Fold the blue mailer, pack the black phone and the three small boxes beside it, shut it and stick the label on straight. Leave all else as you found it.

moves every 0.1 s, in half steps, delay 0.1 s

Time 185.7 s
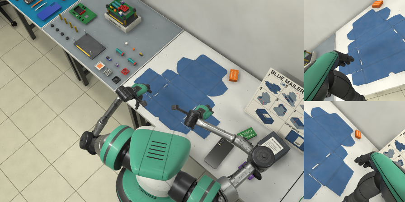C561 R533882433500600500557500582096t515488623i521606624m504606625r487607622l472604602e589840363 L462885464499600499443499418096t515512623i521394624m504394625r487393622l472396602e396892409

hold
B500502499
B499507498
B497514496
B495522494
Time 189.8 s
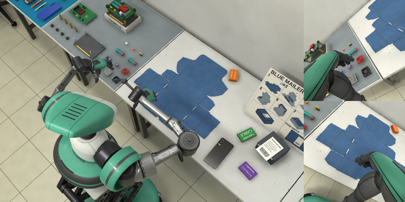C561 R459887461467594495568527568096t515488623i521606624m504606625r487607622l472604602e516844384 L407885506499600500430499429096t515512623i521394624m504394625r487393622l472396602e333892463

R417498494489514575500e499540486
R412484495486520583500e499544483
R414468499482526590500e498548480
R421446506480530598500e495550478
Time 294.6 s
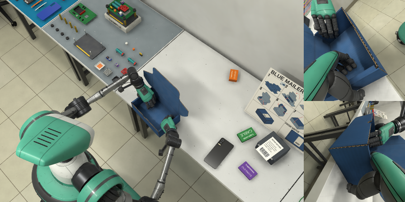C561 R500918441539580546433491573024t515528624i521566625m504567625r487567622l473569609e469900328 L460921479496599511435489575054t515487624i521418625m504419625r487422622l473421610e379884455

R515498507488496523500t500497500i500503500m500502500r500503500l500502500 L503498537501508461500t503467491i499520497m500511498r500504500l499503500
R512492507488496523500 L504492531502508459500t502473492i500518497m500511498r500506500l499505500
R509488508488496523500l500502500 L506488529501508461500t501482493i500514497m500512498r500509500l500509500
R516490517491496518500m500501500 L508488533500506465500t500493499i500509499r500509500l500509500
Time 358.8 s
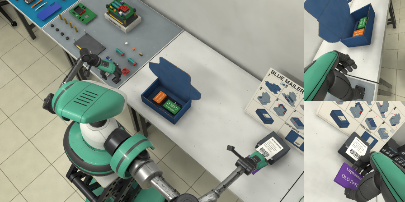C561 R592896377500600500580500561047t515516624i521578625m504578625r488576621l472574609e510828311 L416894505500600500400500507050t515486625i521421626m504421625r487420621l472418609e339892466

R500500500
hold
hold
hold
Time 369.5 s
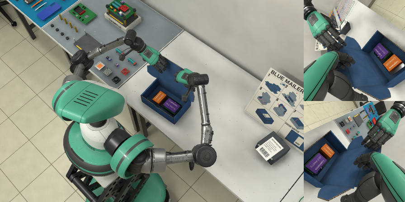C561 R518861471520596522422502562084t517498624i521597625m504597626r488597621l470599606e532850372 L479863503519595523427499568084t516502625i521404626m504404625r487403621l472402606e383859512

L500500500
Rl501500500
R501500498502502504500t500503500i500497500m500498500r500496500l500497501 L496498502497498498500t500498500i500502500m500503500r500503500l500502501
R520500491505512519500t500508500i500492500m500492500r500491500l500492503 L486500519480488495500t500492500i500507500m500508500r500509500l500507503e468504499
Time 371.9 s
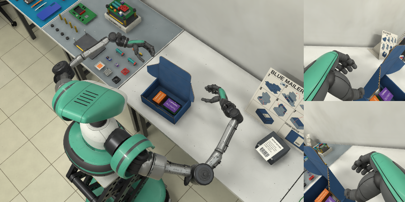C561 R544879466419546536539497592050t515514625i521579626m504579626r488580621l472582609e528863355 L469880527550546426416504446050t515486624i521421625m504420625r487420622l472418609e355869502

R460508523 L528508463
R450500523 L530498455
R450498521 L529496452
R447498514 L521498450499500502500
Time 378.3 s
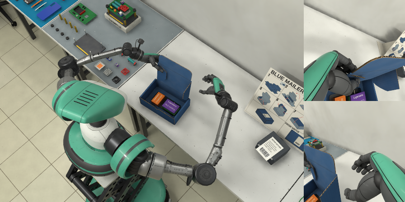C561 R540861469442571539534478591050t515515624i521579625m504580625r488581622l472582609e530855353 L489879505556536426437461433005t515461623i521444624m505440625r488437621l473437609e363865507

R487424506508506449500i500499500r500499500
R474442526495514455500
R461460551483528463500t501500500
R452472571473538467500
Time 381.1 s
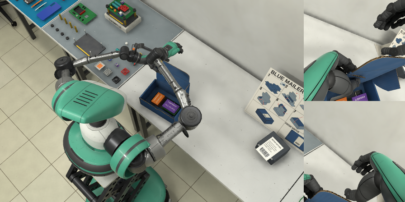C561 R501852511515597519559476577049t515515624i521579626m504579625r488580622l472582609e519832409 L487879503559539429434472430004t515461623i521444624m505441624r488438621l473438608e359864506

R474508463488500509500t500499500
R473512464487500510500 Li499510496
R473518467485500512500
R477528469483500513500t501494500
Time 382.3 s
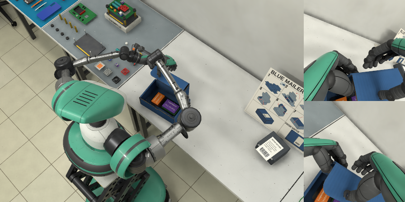C561 R490867496489598486560518578053t515511625i521579626m504579625r488580622l472582609e518837410 L487879502559539429434472430005t514463623i520445624m504441624r488439621l473438608e359864506

Rt501500500
Rt500501500 L502510501499500502500t503475489i500507497m500508496
Rt500502500 L498510499501502498500t502479492i500505498m500507497r500502500l500499501
Rt500503500 L496510500504504498500t501485495i500503499m500505498r500501500
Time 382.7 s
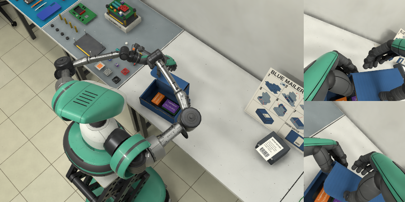C561 R490867496489598486560518578054t515510624i521579626m504579625r488580622l472582609e518837410 L487879502559539429434473430005t515462623i521445624m504441624r488439621l473438608e359864506

Rt500504500 L494512499505506496500t500495498i500502499m500502499r500501500l499500500
R502502501t500505500 L494512499505508496500t499501500i500501500m500501500r500500499l500501499
Rt500506500 L492512498506508494500t499502500i499500500m500499500r500499500l500499499
Rt501507500 L493508500506508494500i499501500m500500499r500499500l500499500
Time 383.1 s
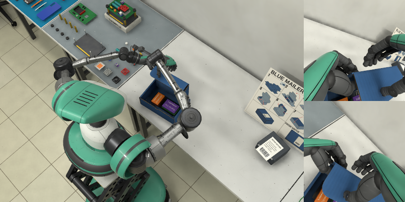C561 R490867496489598486560518578054t515510624i521579626m504579625r488580622l472582609e518837410 L486880502557539428430478432007t515464623i521443624m504440624r488438621l473438608e357865505

Rt501507500 L492504498506506494500t500501499i500500499m500499499r500498500l500498500
Rt501508500 L492502498504506493500t500501499i500499499m500498499r500497500l500497500
L492502498505506491500t500509500i500491500m500491501r500491500l500491500
Rt500507500 L493502500505508491500t500506501i500494500m500494501r500495501l500495501
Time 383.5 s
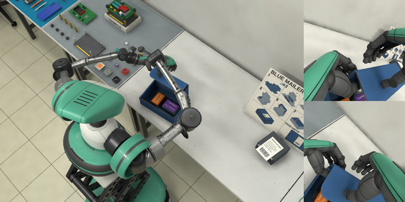C561 R490867496489598485560518578051t515513625i521579626m504579625r488580622l472582609e518837410 L484881501556540427426484434014t514467623i521439625m504437624r488435621l473435608e356865505

L492502498507508493500t500512501i500489500m500489501r500492501l500492501
Rt500506499 L491502499507506493500i501494501m500496501r500496500l500497500
L474504512511504490500t501513500i500492500m500492500r500491500l500492500
R500504500501500498500 L454502528515502488500t501508500i500497500m500498500r500496500l500496500
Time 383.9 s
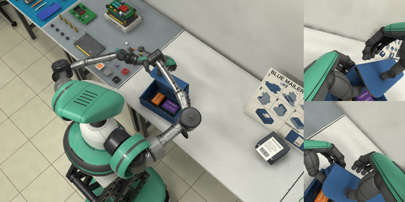C561 R490867496489598485560518578048t515516624i521579626m504579625r488580622l472582609e518837410 L482881501555540427423491437037t514479624i521428625m504427625r488427621l473426609e355866503

R496510495t501503500 L442504544516502486500t501507500i500493500m500493500r500492500l500493500
R490518489502498497500 L443504554515502488500t500500501i500497500m500496500r500496500
R490522487t501502500 L457506563t500504500i500492500m500491500r500491500l500491500
R490524487t501502500 L469512561503506499500t500508500i500489500m500488500r500488500l500489499
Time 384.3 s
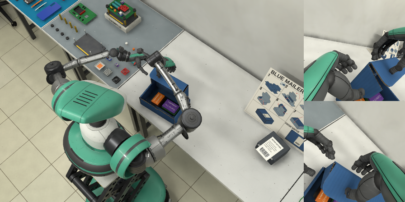C561 R489869494490599486559517579047t515517624i521579626m504579625r488580622l472582609e519838409 L471882510558544431422505438050t515486625i521423625m504421625r488419621l473419609e346865500

R494530491t501501500 L485536540499518502500t500514500i500484500m500484500r500485500l499486497e529532502
R498532496499500502500 L496562514496532502500t500517500i500482500m500483500r500484500l499487495e550546503
R500524500t501500500 L503578495495538504500t500515500i500487500m500487500r500487500l499489495
L506576490497538505500m500493500r500493500l500494497
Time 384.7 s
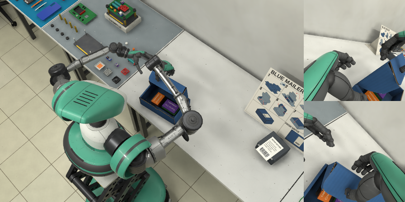C561 R487874493490598486559518579049t515515624i521579626m504579625r488580622l472582609e520841408 L468891516546543422413503450085t515502625i521403625m504403625r488401622l472403606e350870500

L513572480497530505500i500497500r500499500
L524562468498522503500r500501500l500501500
L533554454l500501500
Rt502504500 L535544447l500501501
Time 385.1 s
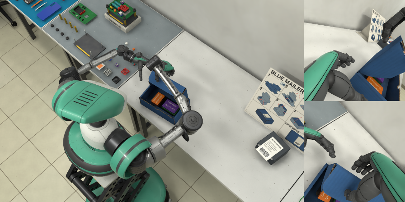C561 R487874493489598485559518579051t514513624i521579626m504579625r488580622l472582609e520841408 L470905511529542414405500468095t515508624i521398625m504398625r488398622l472399604e363878499

Rt502505500 L520530449l500499500
L504514460
L495504478
Rt502506501
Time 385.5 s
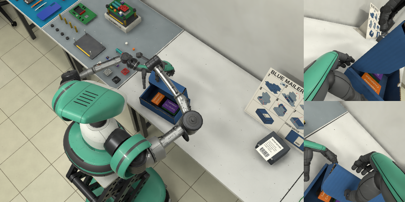C561 R487874493489598485559518579051t515513624i521579626m504579625r488580622l472582609e520841408 L474910501529542414405500468095t515508624i521398625m504398625r488398622l472399604e364882497

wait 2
Rt502507500
hold
L502500504
Rt502507499
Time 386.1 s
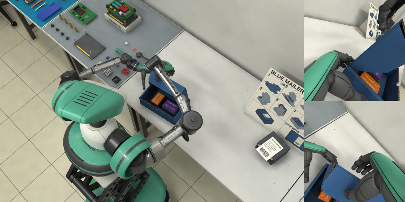C561 R487874493489598485559518579050t515513625i521579626m504579625r488580622l472582609e520841408 L473910501529542414405500468096t515508624i521398625m504398625r488398622l472400604e363882497

Rt502507499
Rt502507499
Rt502507500
hold
R496510495507500493500
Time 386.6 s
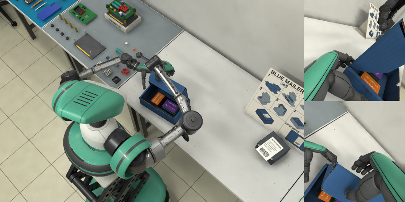C561 R487874492489598485559518579049t515515624i521579626m504579625r488580622l472582609e520841408 L473910501529542414405500468096t515508624i521398625m504398625r488398622l472400604e363882497

R487516483518500485500
R480522471528500477500
R476528466532500475500
R478530468532500475500e517512468
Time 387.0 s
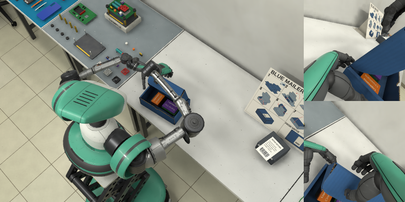C561 R485875490497600495559505580050t515514624i521579626m504579625r488580622l472582609e522842404 L473910501529542414405500468096t515508624i521398625m504398625r488398622l472400604e363882497

R478532470532500475500e514512473
R480534471532500475500e510514480
R479536473532500475500 L502502501500502500500i500502501
R481538474531500477500
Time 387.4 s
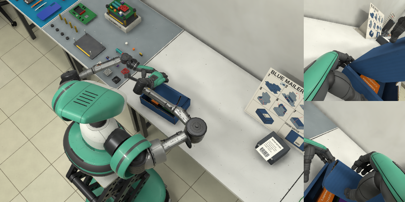C561 R481879483513598517558478579048t516516624i521579626m504579625r488580622l472582609e524845399 L474910502529542414405500468096t515508624i521397625m504398625r488398622l472400604e363882497

R482538475531500477500t500505499 Li500504501
R484538476532500475500
R485540479532500475500t499503500 Li500505501
R485542482532500475500t499501500e486524515
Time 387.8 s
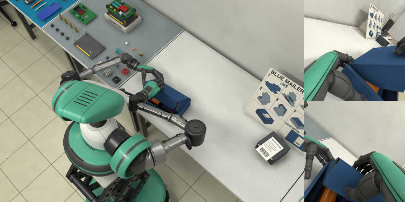C561 R477886478528589537552454572045t517519624i521579626m504579625r488580622l472582609e524849399 L474910502529542414405500468096t515508624i521396625m504398625r488398622l472400604e364882497

R489544484532500475500e483524520 Li500505502
R491540488527500479500t499500500 Li500506502
R495534492t498499500
R500522500503500499500t498498501
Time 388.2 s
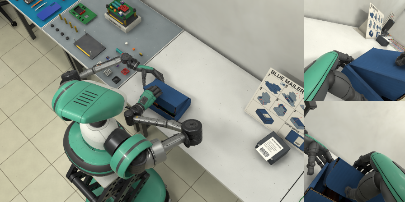C561 R475893475540574554544433560045t516519624i521579626m504579625r488580622l472582609e521854402 L474910502529542414405500468096t515508624i521396625m504398625r488398622l472400604e364882497

R505516503491500506500t499498501 Li500506502
R504510500487500510500t499498501
R502506492487500510500
R499504483489500507500t499500500 Li500506502
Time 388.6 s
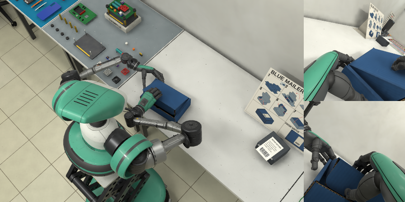C561 R474896475538577552545436562049t515515625i521579626m504579625r488580622l472582609e521856401 L474910502529542414405500468096t515508624i521397625m504398625r488398622l472400604e364882497

R496502479491500506500i500500499e505494491 L499500497
R496502479490500508500i500499499
R496502479489500507500 Li500501500
R495504481485500509500t500498500i499500500m499500500r500503500l500503500 Li500496499
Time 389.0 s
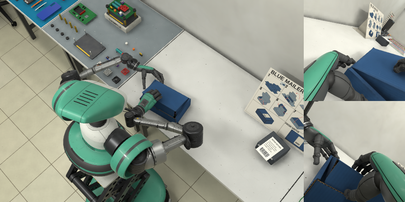C561 R474897471534582546549443566052t514514625i521581625m504581625r488580622l472582609e522855399 L474910502528542414405500469093t515508624i521404627m504398625r488398622l472400604e364882497

R494504487479500515500i499501500m499501500 Li500494498
R494506491476500520500t501495499i499504500m499503500r500505500l500504500 Li500493498
R495506492473500521500m500502500r500503500
R495508492472500523500t501498500m500501500l500502500e506498490
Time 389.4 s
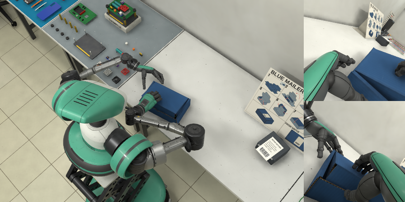C561 R472898468526590535553457573057t514512625i520583625m503584625r488583622l472585609e523856396 L474910502528542414405500469093t515508624i521402627m504398625r488398622l472400604e364882497

R497514493469500523500e505498491
R498522496473500521500i501500500e501502494
R498530496482500515500m500496500
R499526497490500508500
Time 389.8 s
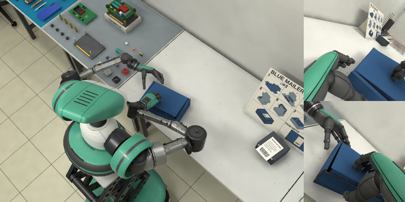C561 R471901466512598516558481579061t515510625i520585625m503587626r487585622l472587609e525856394 L474910502528542414405500469094t515508624i521401626m504398625r488398622l472400604e364882497

Rm501496500
Rm501497500
Rm501496500
R498506499
R499504497i500499500m500496500 L497496505
